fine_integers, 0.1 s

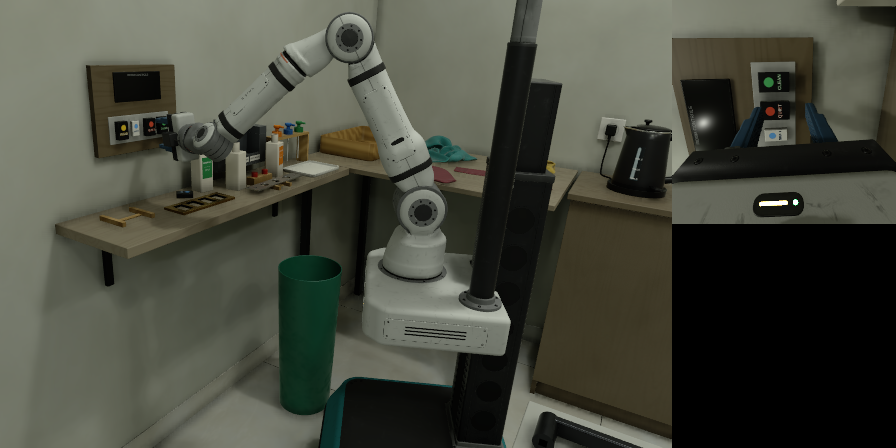R 705 -103 984, 77 -63 -7, -10 -2 -99, 53. Base. Camera 179 1183 1231, 6 -94 -33, -100 -8 6
70524,-10256,98427,-9153,17474,-16941,5309,0,0,0

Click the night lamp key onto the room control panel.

69713,-10830,96265,-11740,18120,-16952,5609,5,0,0
